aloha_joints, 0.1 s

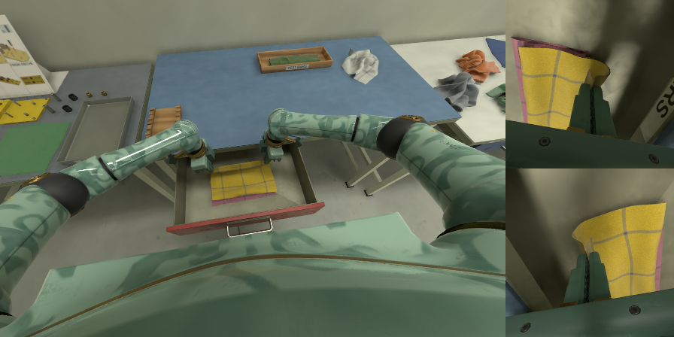R joints 62 29 -88 84 90 -80 -12, 459 -121 808, -1 14 -99, -100 -1 1, 2. L joints 56 27 -78 83 87 -88 -10, 455 109 807, -2 -14 -99, 100 0 -2, 2. Torso joints 381. Base. Camera 115 -10 1399, 47 -7 -88, -15 -99 0
[0.972, 0.465, -1.355, 1.450, 1.525, -1.529, -0.178, 0.02, 1.090, 0.507, -1.531, 1.461, 1.574, -1.390, -0.201, 0.02, 0.381, 0.000, 0.000, 0.000]

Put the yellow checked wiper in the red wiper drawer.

[0.961, 0.454, -1.361, 1.420, 1.580, -1.550, -0.189, 0.00, 1.077, 0.494, -1.536, 1.428, 1.632, -1.410, -0.221, 0.00, 0.381, 0.000, 0.000, 0.000]
